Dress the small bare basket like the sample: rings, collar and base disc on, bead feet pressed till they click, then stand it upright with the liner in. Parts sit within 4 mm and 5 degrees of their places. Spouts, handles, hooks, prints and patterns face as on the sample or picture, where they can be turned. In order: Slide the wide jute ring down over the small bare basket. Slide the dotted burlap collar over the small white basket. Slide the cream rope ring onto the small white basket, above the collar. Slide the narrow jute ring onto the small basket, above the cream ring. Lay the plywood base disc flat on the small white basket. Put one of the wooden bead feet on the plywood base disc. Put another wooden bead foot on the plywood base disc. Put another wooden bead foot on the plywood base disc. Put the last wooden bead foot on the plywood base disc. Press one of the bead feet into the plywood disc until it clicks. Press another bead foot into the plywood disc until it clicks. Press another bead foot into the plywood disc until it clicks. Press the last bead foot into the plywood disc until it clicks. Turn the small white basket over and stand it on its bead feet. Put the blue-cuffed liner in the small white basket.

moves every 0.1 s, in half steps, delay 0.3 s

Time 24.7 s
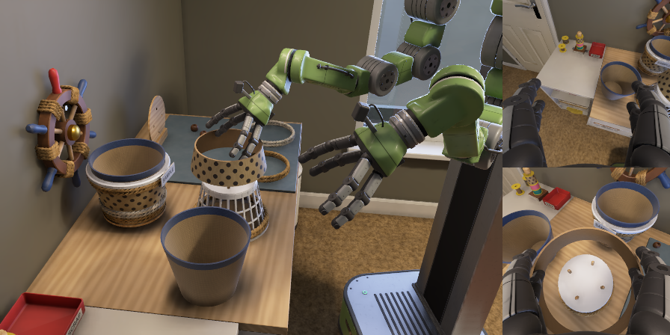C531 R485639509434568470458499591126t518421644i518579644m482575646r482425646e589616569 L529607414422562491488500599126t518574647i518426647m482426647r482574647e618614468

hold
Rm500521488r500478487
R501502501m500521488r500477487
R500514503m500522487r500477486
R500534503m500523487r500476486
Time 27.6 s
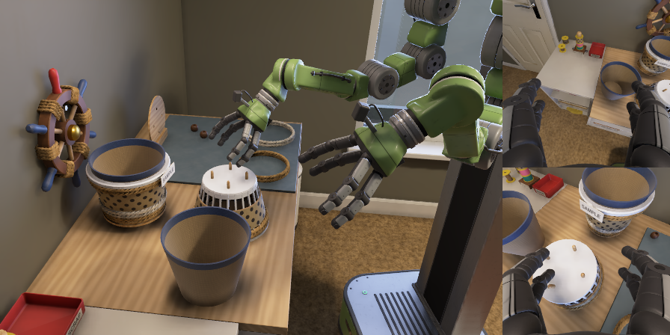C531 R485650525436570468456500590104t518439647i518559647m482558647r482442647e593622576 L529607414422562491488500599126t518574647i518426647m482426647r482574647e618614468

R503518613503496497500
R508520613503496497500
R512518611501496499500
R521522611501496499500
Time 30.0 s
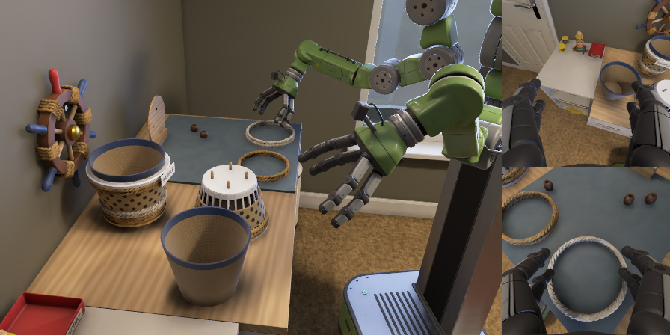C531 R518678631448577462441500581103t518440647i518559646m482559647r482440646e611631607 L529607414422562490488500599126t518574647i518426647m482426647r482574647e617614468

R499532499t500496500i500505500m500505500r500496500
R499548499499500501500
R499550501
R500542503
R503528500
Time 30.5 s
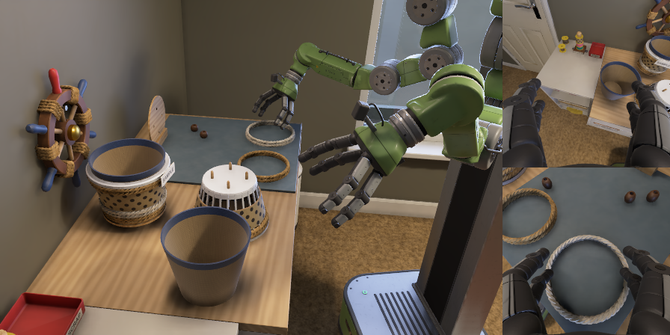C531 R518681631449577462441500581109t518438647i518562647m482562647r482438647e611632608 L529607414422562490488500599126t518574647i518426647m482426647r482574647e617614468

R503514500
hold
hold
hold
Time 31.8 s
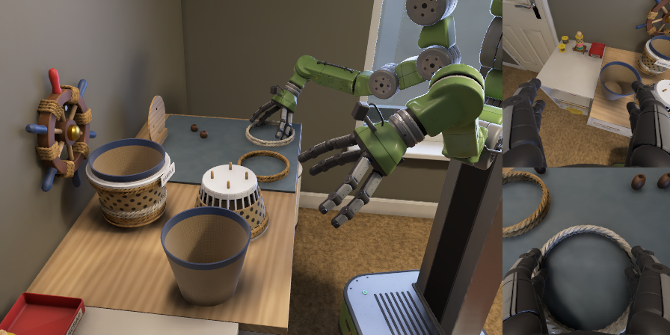C531 R518690631448576462441500581126t518426647i518574646m482570648r482430648e611635607 L529607414422562490488500599126t518574647i518426647m482426647r482574647e617614468

R476446405500496500500m500508497
R474452401500494500500r500492497
R475458399m500509496
R474460398499494501500m500510496r500491496
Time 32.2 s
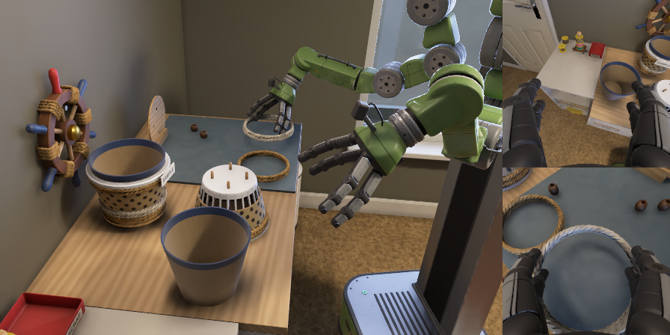C531 R515679620448577462440499580126t518426647i518574646m482570648r482430648e613632603 L529607414422562490488500599126t518574647i518426647m482426647r482574647e617614468

R474460398499494501500r500490495
R474460398497494500500m500511495r500489495
R474458398
R473458399500496500500m500511495r500487494
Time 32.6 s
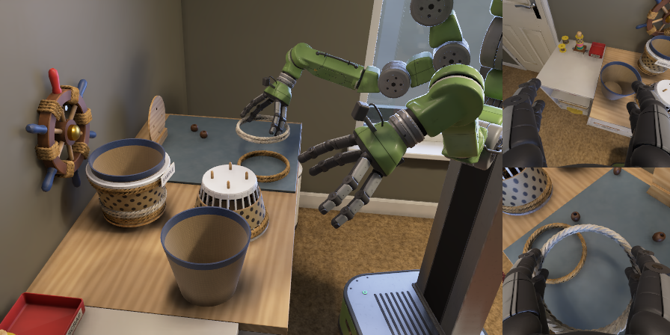C531 R509670598450577461437499578126t518426647i518574646m482570648r482430648e614630599 L529607414422562490488500599126t518574647i518426647m482426647r482574647e617614468

R473458399500494500500m500512495
R474460398499494501500m500513494r500487494
R474460398499494501500m500514494r500486494
R474458398r500485494
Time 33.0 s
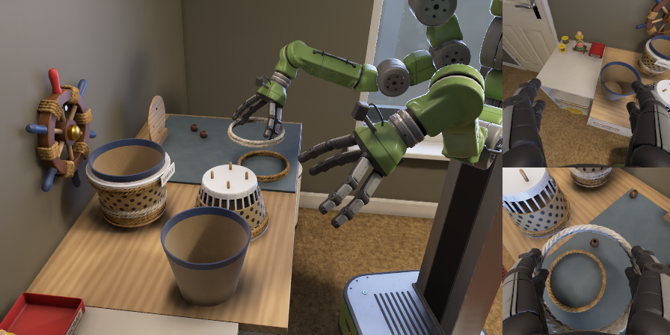C531 R503662576451577459435499576126t518426647i518574646m482570648r482430648e610627596 L529607414422562490488500599126t518574647i518426647m482426647r482574647e617614468

R474458398500496500500m500515493r500485493
R474462398499494501500m500516493r500485493
R474468398499494501500m500517492r500484492
R472476397499494501500
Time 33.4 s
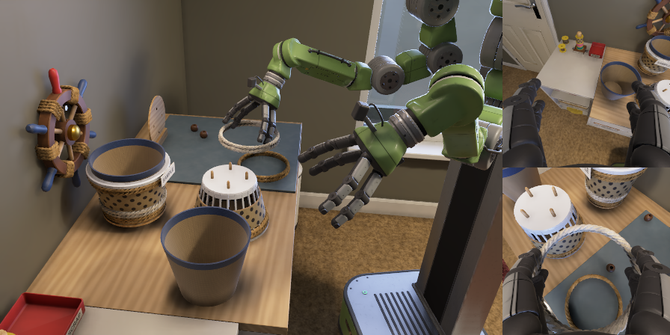C531 R497654553453577457432499574126t518426647i518574646m482570648r482429648e602624591 L529607414422562490488500599126t518574647i518426647m482426647r482574647e617614468

R472486394m500518492r500483492
R474500398500496500500m500519492
R476508405499496499500m500519491r500482492
R481512429499496501500m500520490r500481491
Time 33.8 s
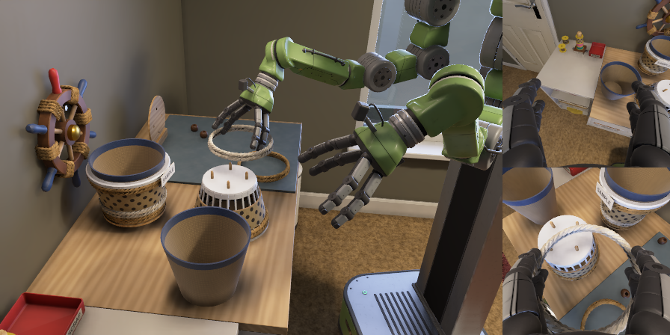C531 R492647531454577455429499571126t518426647i518574646m482570648r482429648e591618582 L529607414422562490488500599126t518574647i518426647m482426647r482574647e617614468

R489512455
R496508483499498501500m500521489r500481490
Rm500522489r500480490e490508496
R502498504m500522489
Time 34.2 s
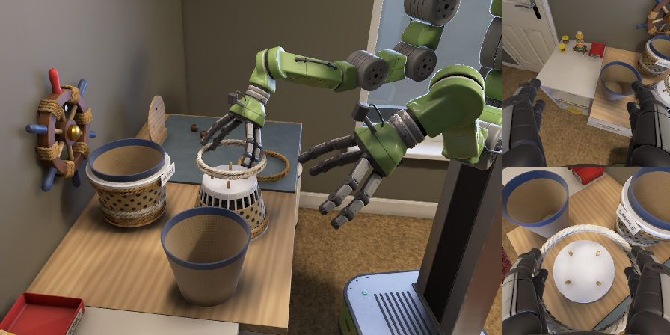C531 R486648510456577454428499569126t518426647i518574646m482570648r482429648e583614572 L529607414422562490488500599126t518574647i518426647m482426647r482574647e617614468

Rm500523489r500479490
Rm500524488r500478489
R502510504
R500522506499500499500m500524487r500477488
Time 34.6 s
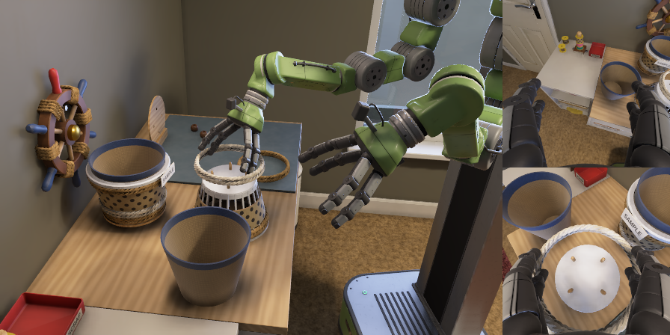C531 R486649508456577453427499568126t518426647i518574646m482570648r482430648e582614571 L529607414422562490488500599126t518574647i518426647m482426647r482574647e617614468

R502534507r500476488
R500536506m500525487r500475487
R502532504
R503522503m500526486r500474486
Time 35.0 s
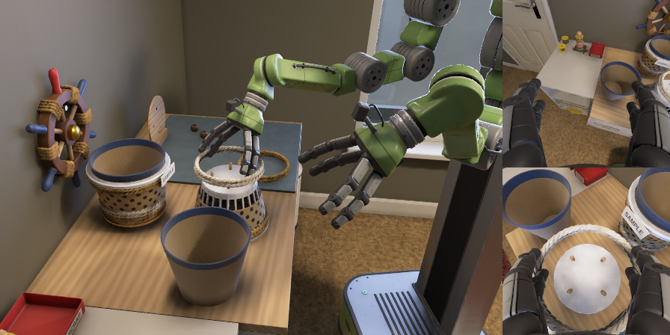C531 R485652508456577453427500568126t518426647i518574646m482571648r482430648e582615571 L529607414422562491488500599126t518574647i518426647m482426647r482574647e617614468

R503512503m500527485
Rr500473486
Rm500528484r500473485
Rr500473485
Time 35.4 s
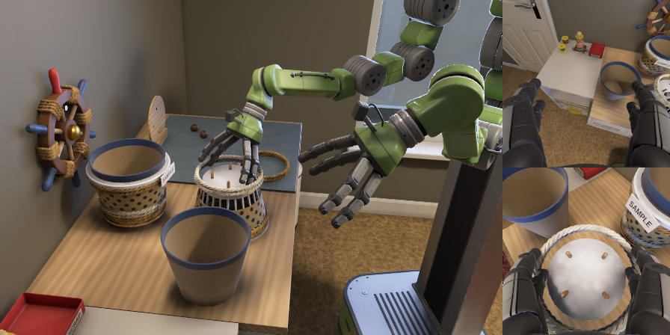C531 R485659508456577453427500568126t518426647i518574646m482570648r482430648e582617572 L529607414422562491488500599126t518574647i518426647m482426647r482574647e617614468

Rt500502500i500498500m500520490r500481490
Rt500508500i500492500m500501497r500498497
R501496501t500512500i500488500m500492499r500507498
R503494503t500511500i500488500m500490499r500510499
R503492503t500508500i500490500m500487500r500512500
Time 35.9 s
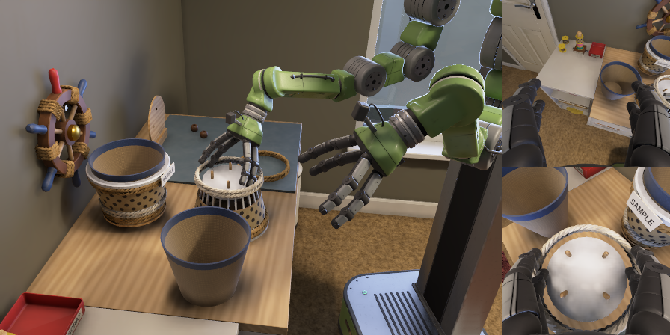C531 R485659508456577453427500568126t518428647i518572647m482570648r482430648e582618572 L529607414422562491488500599126t518574647i518426647m482426647r482574647e617614468

R503484503t500506500i500496500m500495500r500505500
R502470504i500497500m500496500r500505500
R508452518500498500500t500502501i500487501m500487501r500513501
R516440539500496500500t500495500i500499500m500498500r500501500
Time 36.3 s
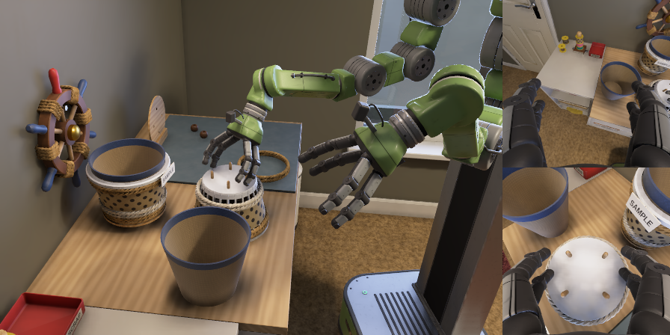C531 R485658508456577453427500568100t518442647i518557647m482558646r482441646e582618572 L529607414422562491488500599126t518574647i518426647m482426647r482574647e617614468

R527464565500492500500t500500499r500499500
R537504585500488500500i500505499
R540534596499488499500
R538542594499488499500t500501500
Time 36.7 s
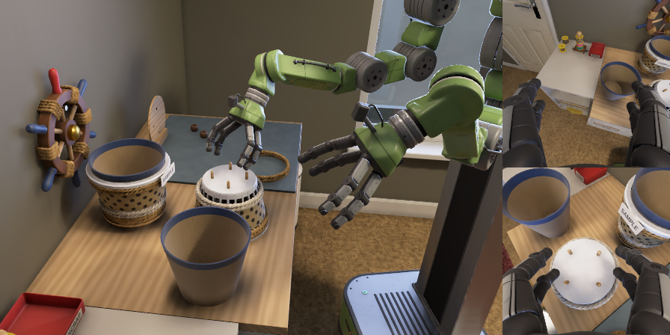C531 R487648513457576452426500567094t518442647i518552647m482552647r482447647e583615574 L529607414422562491488500599126t518574647i518426647m482426647r482574647e617614468

R537548593501486499500
R538550592501486499500
R538550592500488500500
R537548590500488500500
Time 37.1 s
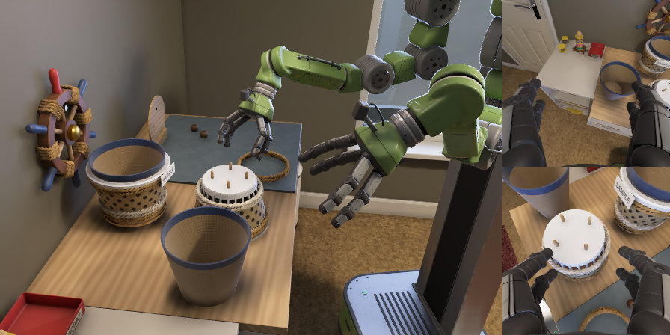C531 R495655532461576448420500560095t518444646i518555646m482555646r482445647e592621583 L529607414422562491488500599126t518574647i518426647m482426647r482574647e617614468

R537548590500486500500
R537548590500486500500
R537548587500488500500
R534546582501490499500
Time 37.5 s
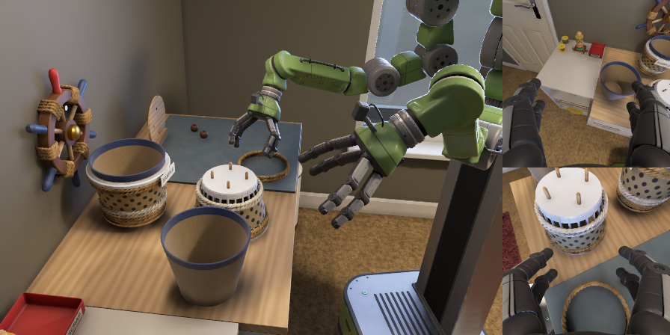C531 R503665551466576445415500552095t518444646i518555646m482555646r482445647e599626591 L529607414422562491488500599126t518574647i518426647m482426647r482574647e617614468

R527536565501492499500
R519522544501494499500
R510510522
R505504507500498500500
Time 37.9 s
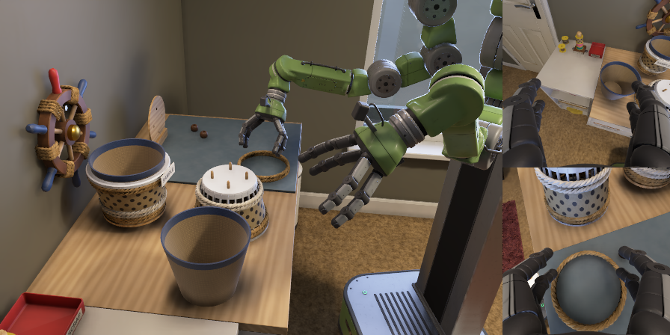C531 R510675569471576442411500545095t518444646i518555646m482555646r482445647e604629596 L529607414422562491488500599126t518574647i518426647m482426647r482574647e617614468

hold
hold
R501512501t500499500i500501500m500501500r500498500
R500530503t500496500i500504500m500504500r500496500
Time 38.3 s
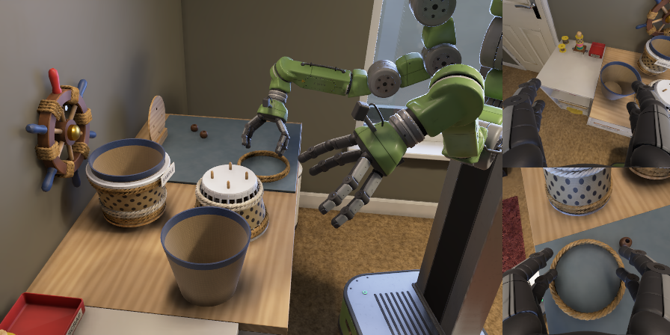C531 R511678573473576442409500542095t518444646i518555646m482555646r482445647e605630598 L529607414422562490488500599126t518574647i518426647m482426647r482574647e617614468

R501548501r500496500
R500554500
R501544501
R501528501
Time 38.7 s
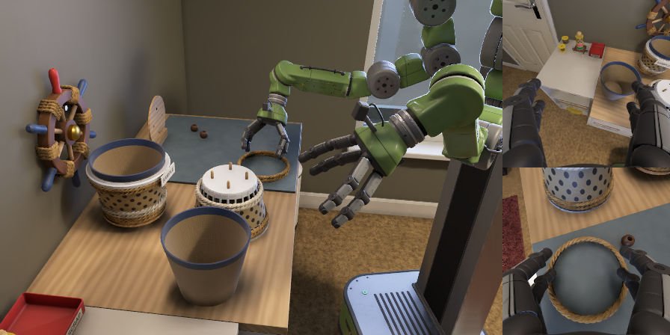C531 R511682573473577442409500542100t518442647i518557647m482557647r482442647e604630598 L529607414422562491488500599126t518574647i518426647m482426647r482574647e617614468

R501512501
hold
hold
R501500501t500499500i500502500m500502500r500499500
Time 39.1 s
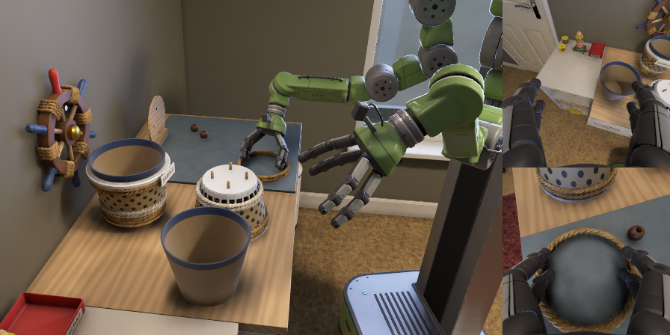C531 R511690573473577442409500542102t518441646i518559647m482559646r482441647e604633598 L529607414422562490488500599126t518574647i518426647m482426647r482574647e617614468

R501502501t500493500i500507500m500507500r500493500
R501502501t500491500i500509500m500509500r500491500
Re503510497
R503488500m500506499r500494499
R501472496501502501500m500507499r500494498
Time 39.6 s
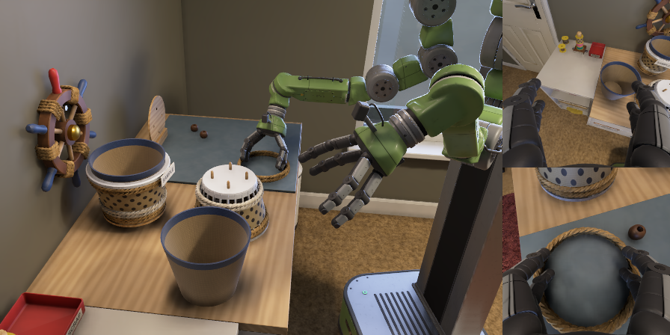C531 R511691573473577442409500542108t518438647i518562647m482561647r482439647e604633598 L529607414422562490488500599126t518574647i518426647m482426647r482574647e617614468

R495446485r500494498
R490424472500502500500m500506498r500493498e495484493
R485412460500504500500m500507498r500492498e487480491
R482408451500504500500e484476488
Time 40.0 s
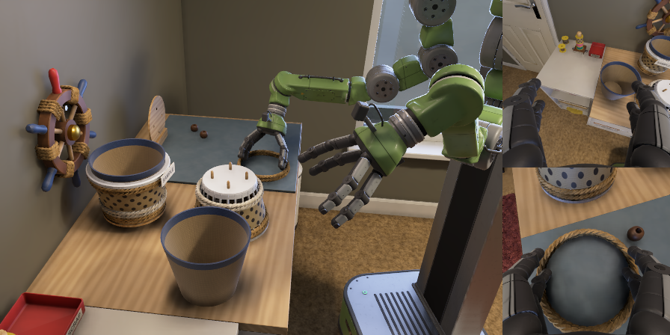C531 R511689573472577442410500543121t518431646i518568646m482565647r482435648e604633598 L529607414422562490488500599126t518574647i518426647m482426647r482574647e617614468

R478408444500504500500m500508497r500492497
R477410442499506499500m500509497r500491497
R477412439499506499500
R477412436499506501500m500510496r500490496
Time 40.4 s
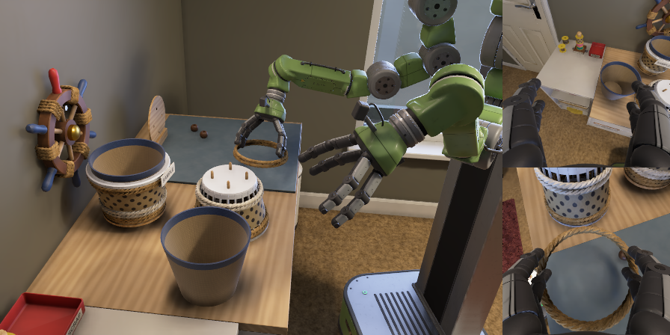C531 R508671565471577443411499545121t518431646i518568646m482565648r482435648e603629596 L529607414422562490488500599126t518574647i518426647m482426647r482574647e617614468

R474422430499506501500m500511496r500489496
R471432422500506500500
R468452414500506500500m500512496r500488496
R464472408499506501500m500513496r500487496
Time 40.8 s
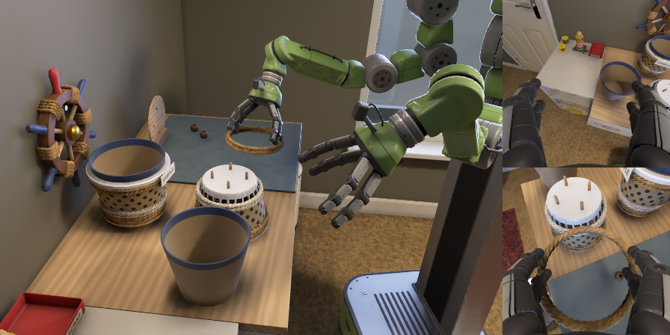C531 R503653552468577445413500549121t518431646i518568646m482565648r482435647e597622592 L529607414422562490488500599126t518574647i518426647m482426647r482574647e618614468

R463496404499506501500m500513495
R463510404499506501500m500514495r500486495
R464524408499506501500
R466530418499506501500m500515495r500485495
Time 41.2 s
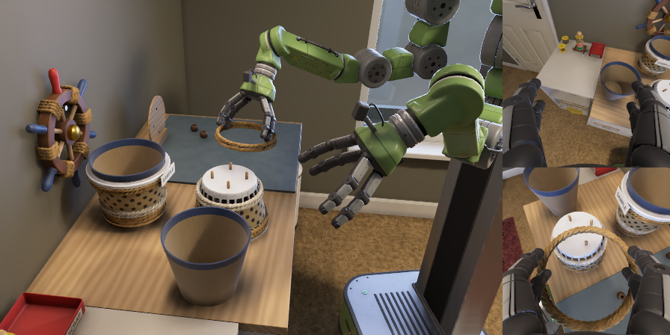C531 R496643533466577446415500553121t518431646i518568646m482565647r482435647e589616585 L529607414422562490488500599126t518574647i518426647m482426647r482574647e618614468

R477526439m500516494
R485516462500504503500r500484494
R495508485m500517494r500483494
hold
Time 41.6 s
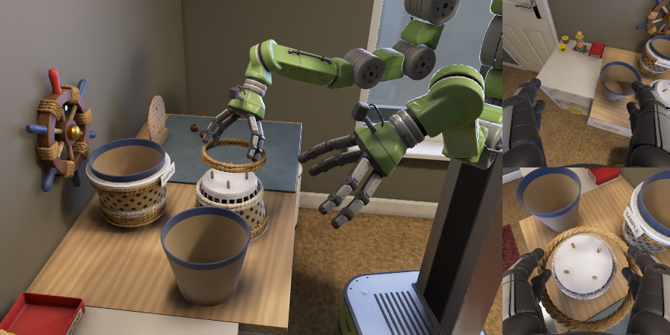C531 R487647513464577447418500557121t518431646i518568646m482565647r482435647e580613575 L529607414422562490488500599126t518574647i518426647m482426647r482574647e618614468

Rm500518493r500482493
Rm500519493
Rr500481492
Rm500520492r500480492
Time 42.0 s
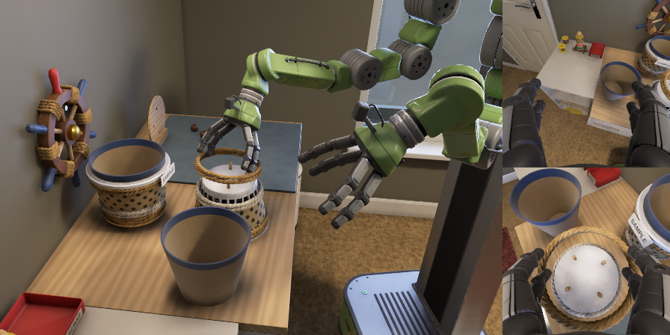C531 R485649508463577448419500558121t518431646i518568646m482565647r482435648e579613572 L529607414422562491488500599126t518574647i518426647m482426647r482574647e618614468

hold
Rm500520492r500478492
Rr500478491
Rm500521491r500477490
Rm500522491
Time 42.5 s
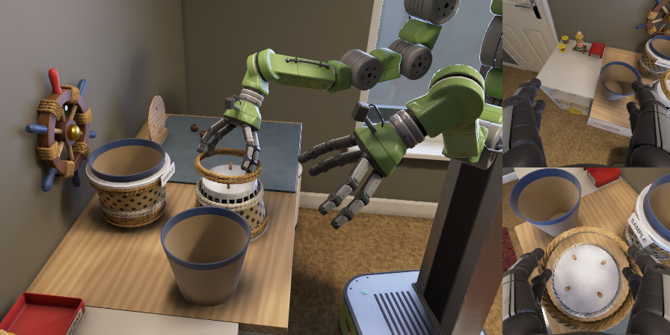C531 R485649508462577448419499558121t518431646i518568646m482566647r482435648e579613572 L529607414422562491488500599126t518574647i518426647m482426647r482574647e618614468

Rr500476490
R503504503m500523490r500476490
R504516504500500497500r500475489
R504528504500500494500m500524490r500474489
R503534503501500496500
R503534503m500525489r500473488
R506530503501500499500m500526489
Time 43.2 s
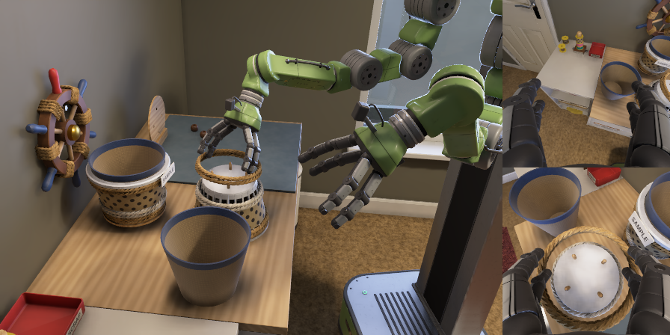C531 R486651508463577448419500558121t518431646i518568646m482565647r482435647e579613572 L529607414422562491488500599126t518574647i518426647m482426647r482574647e618614468

R504518504m500526488
R503508503m500527488r500472488
Rr500472487
Rm500528487r500471487
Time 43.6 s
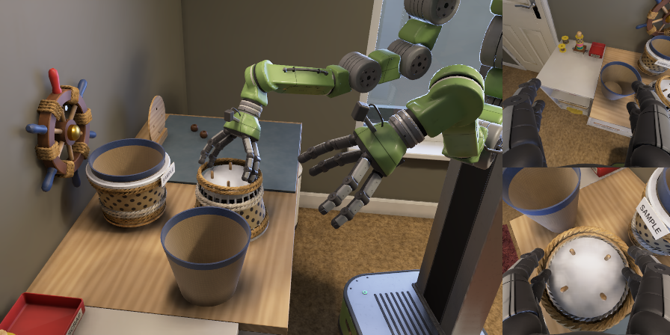C531 R486658508465578449419502558121t518431646i518568646m482565648r482435647e579615572 L529607414422562491488500599126t518574647i518426647m482426647r482574647e618614468

Rm500529487
Rr500470486
Rm500530486
R503496503m500531485
Rr500469485
Rm500532485
R501498501r500468484
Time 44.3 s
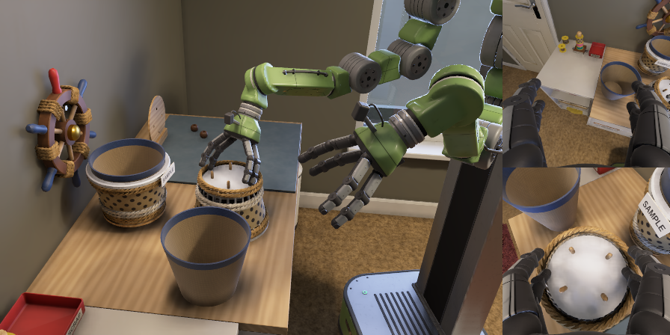C531 R486659508465579449419502558121t518431646i518568646m482565648r482434647e579615572 L529607414422562491488500599126t518574647i518426647m482426647r482574647e618614468

Rm500533484
Rt500502500i500499500m500529487r500472487
R503496503t500506500i500493500m500505497r500495497
Rt500506500i500495500m500500499r500501499
R503494503t500504500i500495500m500498499r500503499
R501494501t500503500i500495500m500495500r500505500
R501490501m500495500r500505500
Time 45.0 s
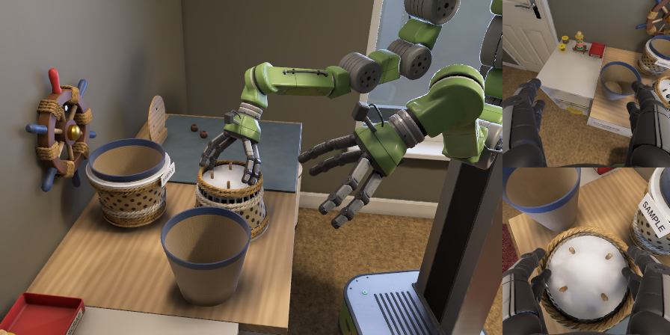C531 R486659508465579449419502558116t518434647i518566647m482565647r482435647e579615572 L529607414422562491488500599126t518574647i518426647m482426647r482574647e618614468

R503482503t500502500m500495500r500504500
R503466503t500502500m500497500
R503452503t500502501i500493501m500494501r500507501
R501452501t500511501i500480501m500481501r500520501
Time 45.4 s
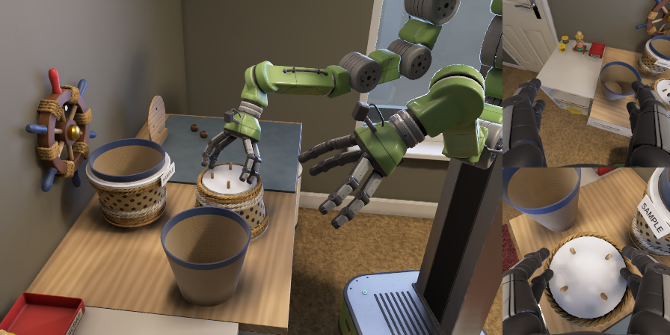C531 R486658508465579449419502558104t518439647i518559647m482561647r482439646e578615572 L529607414422562491488500599126t518574647i518426647m482426647r482574647e618614468

R500462503t500501500i500497500m500497500r500503500
R502478504i500507499m500506499r500493499
Rr500489499
hold
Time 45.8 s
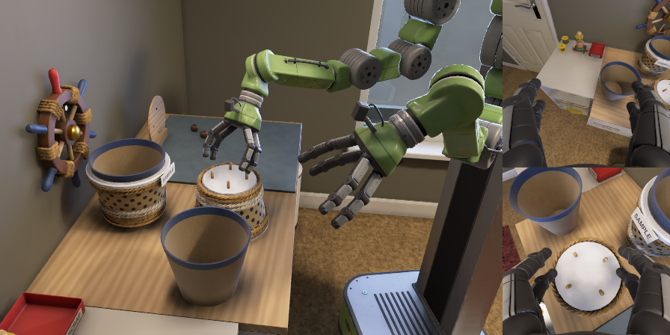C531 R486650508465578449419501558091t518444648i518551647m482552647r482449647e578612572 L529607414422562491488500599126t518574647i518426647m482426647r482574647e618614468

R501498501
hold
hold
R497498519494500503500t500497500i500503500m500503500r500497500
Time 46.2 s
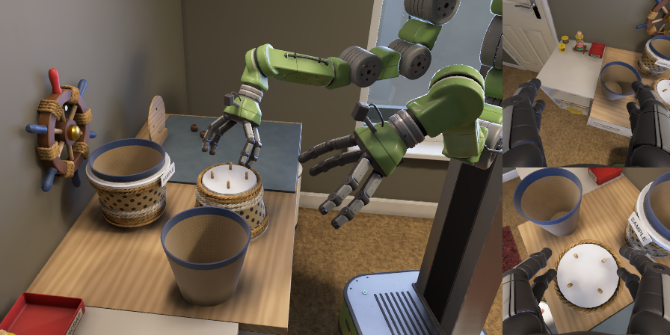C531 R486647508465579449419502558099t518442647i518557647m482557646r482443646e578611572 L529607414422562491488500599126t518574647i518426647m482426647r482574647e618614468

R491496540490500505500t500491500i500509500m500509500r500491500
R481494569482502508500t500487500i500514500m500513500r500487500e503530541 Le499498499
R472492591476502511500t500488499i500516498m500516498r500484498e503522527 Le496506496
R468494606475504513500t500484495i500516495m500517495r500483495
R470492610475506515500t500483491i500517491m500517491r500483491
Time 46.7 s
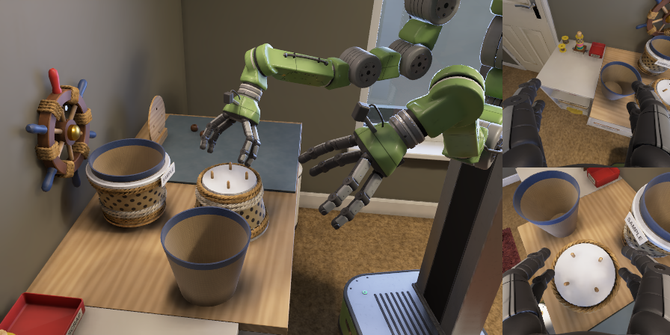C531 R485647511464576446419502558107t518438647i518561647m482561647r482439647e578612574 L529607414422562491488500599126t518574647i518426647m482426647r482574647e618614468

R474496612475508515500t500480488i500518489m500518489r500482489
R477498612477510517500t500482486i500519488m500519488r500481488
R480498611480512519500t500487489i500515490m500515490r500485490
R483500611483516519500
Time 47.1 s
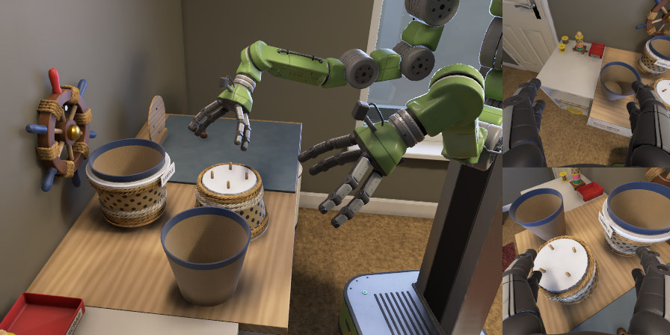C531 R478645532456563436420505560126t518418642i518581642m482582642r482418642e581618586 L529607414422562491488500599126t518574647i518426647m482426647r482574647e617615468

R487500612483518519500
R491502611484520518500
R497502611485522519500
R500504610488524519500
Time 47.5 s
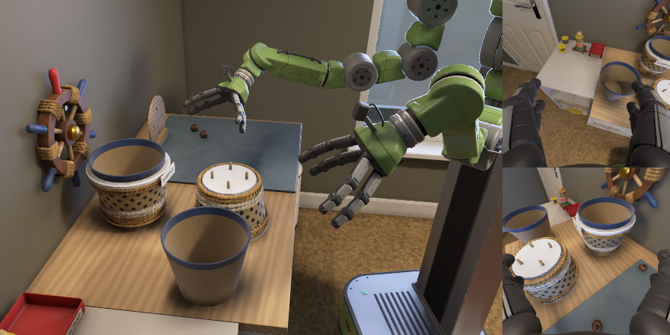C531 R472644555443546432425505566126t518400628i518601630m482601630r482399630e585624596 L529607414422562491488500599126t518574647i518426647m482426647r482574647e617615468

R507508612490524517500
R511508610492524517500
R515510608494526516500
R519514607495528514500
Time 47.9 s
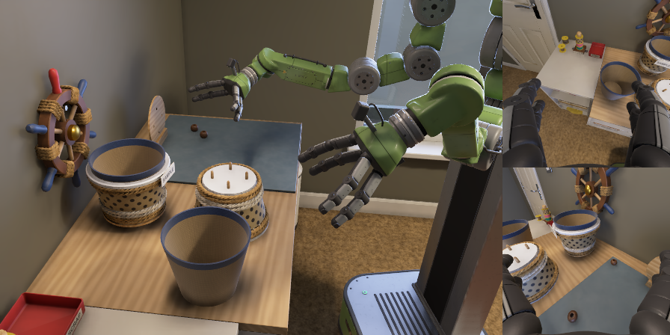C531 R470645579428530437435503576126t518399627i518602629m482602629r482398629e591630602 L529607414422562491488500599126t518574647i518426647m482426647r482574647e617615468

R522514607495530514500
R525516606496530513500
R526516605496528513500
R530520603498528511500
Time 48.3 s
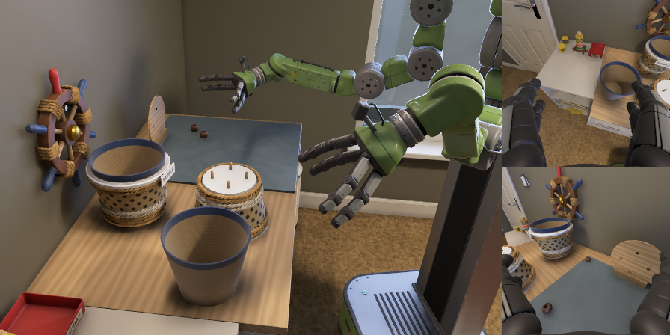C531 R472647602415519451450501587126t518399627i518602629m482602629r482398629e598635606 L529607414422562491488500599126t518574647i518426647m482426647r482574647e617615468

R536522603496530510500
R540526599498532509500
R547530594499532507500
R552532591499530507500
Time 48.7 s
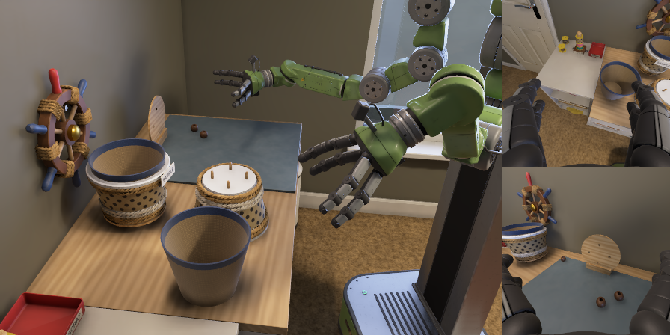C531 R477650625405509469469499595126t518399627i518602629m482602629r482398629e604639608 L529607414422562491488500599126t518574647i518426647m482426647r482574647e617615468

R557534586499530504500
R559538584500530503500
R561540582500530503500
R562540583500532503500
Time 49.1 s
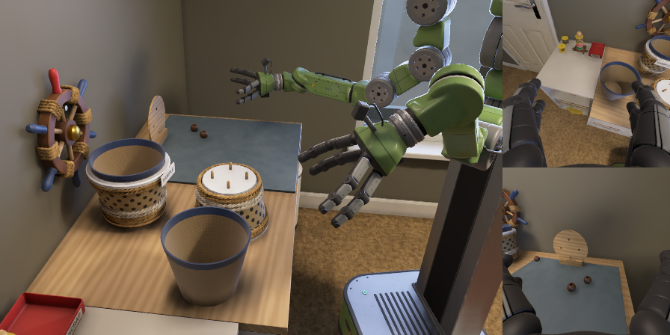C531 R486656646401504490490500600126t518399627i518602629m482602629r482398629e610643607 L529607414422562491488500599126t518574647i518426647m482426647r482574647e617615468

R563540582500532503500
R562540581500530503500
R559538578500530503500
R555536574499528501500
